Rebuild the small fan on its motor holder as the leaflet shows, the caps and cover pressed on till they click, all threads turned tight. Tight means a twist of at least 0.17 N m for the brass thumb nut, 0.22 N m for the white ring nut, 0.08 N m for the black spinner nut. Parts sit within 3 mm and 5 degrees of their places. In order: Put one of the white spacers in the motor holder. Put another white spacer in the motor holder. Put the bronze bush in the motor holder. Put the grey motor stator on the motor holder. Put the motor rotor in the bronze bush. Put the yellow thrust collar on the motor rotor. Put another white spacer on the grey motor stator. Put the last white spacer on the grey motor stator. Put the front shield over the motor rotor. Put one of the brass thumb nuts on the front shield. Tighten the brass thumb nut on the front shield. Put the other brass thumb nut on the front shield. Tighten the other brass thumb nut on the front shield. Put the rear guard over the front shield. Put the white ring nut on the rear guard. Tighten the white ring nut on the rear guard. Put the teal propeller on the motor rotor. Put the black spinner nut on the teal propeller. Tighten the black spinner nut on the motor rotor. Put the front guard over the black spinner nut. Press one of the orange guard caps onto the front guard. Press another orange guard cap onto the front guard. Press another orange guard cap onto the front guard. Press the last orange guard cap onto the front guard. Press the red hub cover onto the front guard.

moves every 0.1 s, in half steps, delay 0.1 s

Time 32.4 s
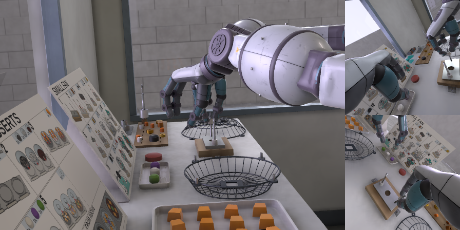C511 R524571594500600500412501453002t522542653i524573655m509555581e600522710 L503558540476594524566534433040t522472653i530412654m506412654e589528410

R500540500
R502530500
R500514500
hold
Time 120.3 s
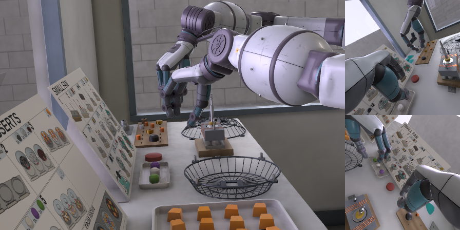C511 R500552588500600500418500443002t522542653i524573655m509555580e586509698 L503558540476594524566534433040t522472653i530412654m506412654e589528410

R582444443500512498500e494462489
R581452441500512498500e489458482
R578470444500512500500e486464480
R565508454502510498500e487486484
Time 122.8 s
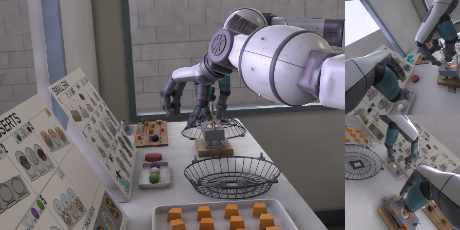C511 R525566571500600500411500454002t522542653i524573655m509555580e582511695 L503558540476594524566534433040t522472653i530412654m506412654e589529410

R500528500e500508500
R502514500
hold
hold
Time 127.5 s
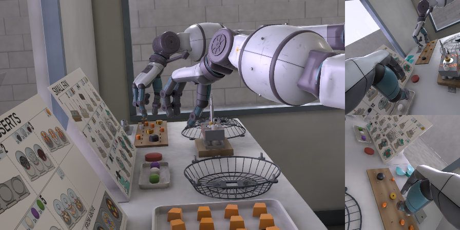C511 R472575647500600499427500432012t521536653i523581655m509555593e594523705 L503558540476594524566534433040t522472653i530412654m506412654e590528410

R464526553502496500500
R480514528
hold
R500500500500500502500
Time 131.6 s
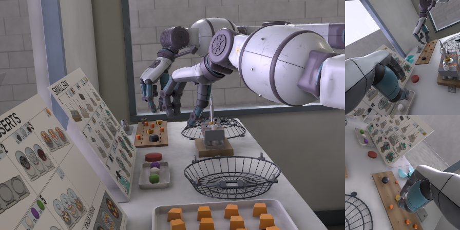C511 R485567635501600502422502437002t521541653i524573655m509555581e601517711 L503558540476594524566534433040t522472653i530412654m506412654e589529410

R575476416502512498500e516476509
R575474418500510498500
R575472416500510498500
R575478416502510498500
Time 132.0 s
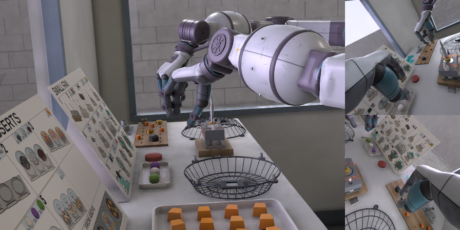C511 R501562619502600503417503444002t521541653i524573655m509555581e603513712 L503558540476594524566534433040t522472653i530412654m506412654e590528410

R573476416502510500500e491480493
R575476416502510498500e484476489
R575476418502512498500e479476485
R570480423502510498500e475480482
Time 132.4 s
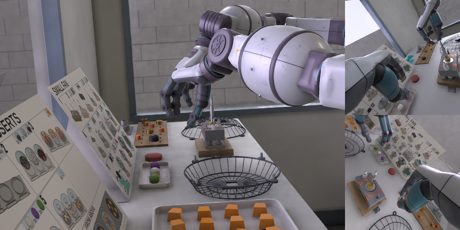C511 R516558602502600504413504451002t521541653i524573655m509555581e600509710 L503558540476594524566534433040t522472653i530412654m506412654e589529410

R551502442500508500500
R532524464t503507498i501495499
R514524485500502498500
hold
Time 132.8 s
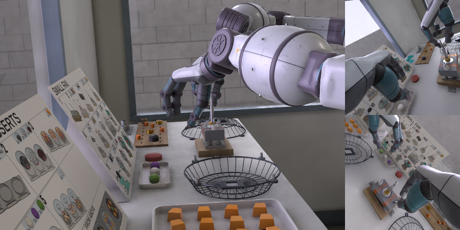C511 R524559594502600504411504454002t522542653i524573655m509555581e598509708 L503558540476594524566534433040t522472653i530412654m506412654e589529410

hold
R500500500t501505499
hold
R500502502498500500500
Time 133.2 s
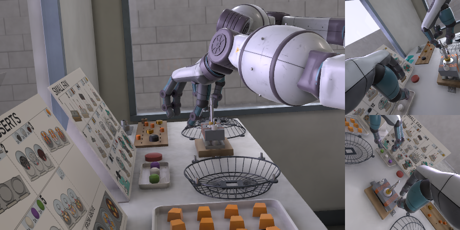C511 R524560594503600504411505454002t523542653i524573655m509555581e597509708 L503558540476594524566534433040t522472653i530412654m506412654e589529410

R500504502496500503500
R503506504495500505500
R503508504495500505500
R503508504494500503500
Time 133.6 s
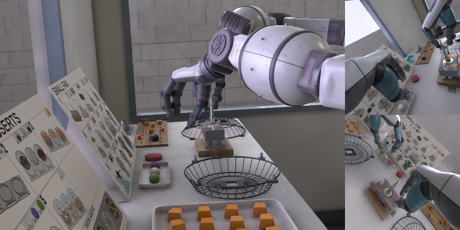C511 R524561594501600502411502454002t523541653i524573655m509555581e598510709 L503558540476594524566534433040t522472653i530412654m506412654e589529410

R500508500
R500508498
hold
hold
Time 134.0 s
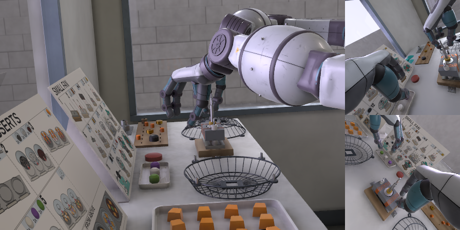C511 R524563594500600500411500454002t523541653i524573655m509555581e600512710 L503558540476594524566534433040t522472653i530412654m506412654e589529410

hold
R500518500
R500536500
R500540500
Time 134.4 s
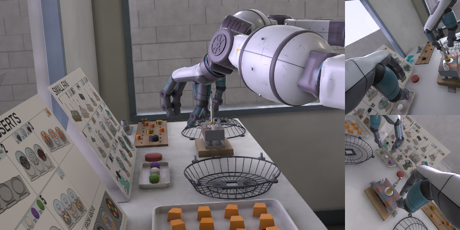C511 R524566594500600500411500454002t523542653i524573655m509555581e600513710 L503558540476594524566534433040t522472653i530412654m506412654e589529410

R498528500
R500514500
R500506500
hold
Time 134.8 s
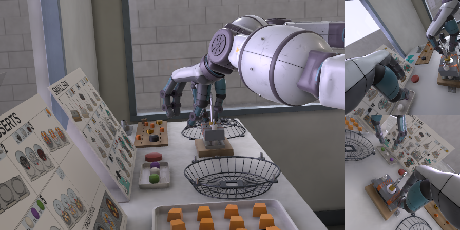C511 R524569594500600500411500454002t523541653i524573655m509555581e600515710 L503558540476594524566534433040t522472653i530412654m506412654e589529410

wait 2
Rt500504499i500496499
Rt500501500i500499500
Rt500499500i500501500
hold
Rt500499500i500501500
Rt500499500i500501500
Rt500497500i499503500
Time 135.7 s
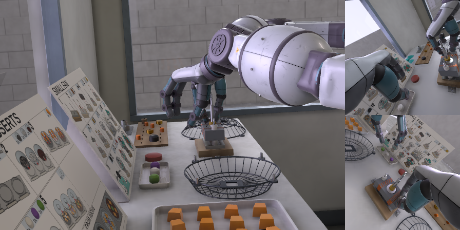C511 R524570594500600500411500454005t522540653i524575656m509555581e600515710 L503558540476594524566534433040t522472653i530412654m506412654e589529410

Rt500494500i499506500m500500503
Rt499496500m500499506
hold
Rm500500503
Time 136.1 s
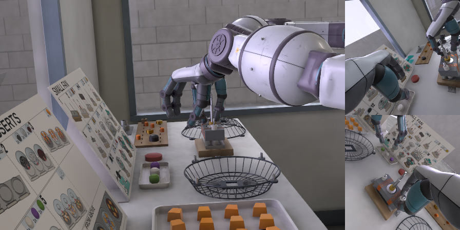C511 R524570594500600500411500454012t522535653i523580656m509554586e600515710 L503558540476594524566534433040t522472653i530412654m506412654e589529410

Rt500501500i500500499m500500503
hold
Rm500500503
Rm500500503
hold
Rm500500503
hold
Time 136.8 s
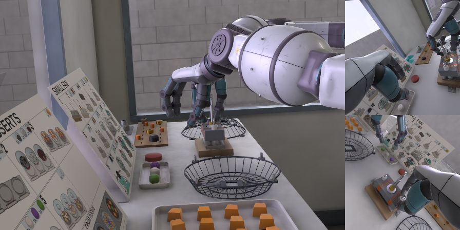C511 R524570594500600500411500454011t522536653i523580655m509554592e600515710 L503558540476594524566534433040t522472653i530412654m506412654e589529410

R500492500
R500480500e500482498
R500476500e500482498
hold
R500498500
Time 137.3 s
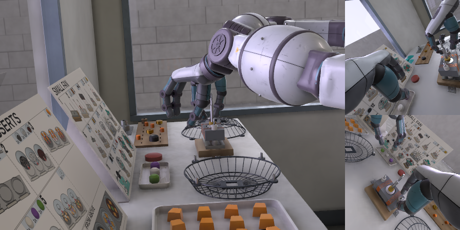C511 R524566594500600500411500454011t522536653i523580655m509554593e600513710 L503558540476594524566534433040t522472653i530412654m506412654e589528410

hold
hold
hold
Rt499495501i500507502m499500505
Rt499480503i501520503m498507527
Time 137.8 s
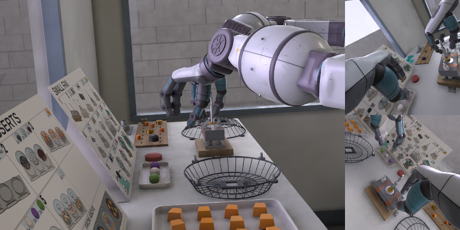C511 R524566594500600500411500454011t522536653i523580655m509554593e600513710 L503558540476594524566534433040t522472653i530412654m506412654e589528410

Rt499463501i504534502m497534552
Rt500459497i506537498m500563552
Rt501470496i505525497m502565531
Ri507515497m502538508
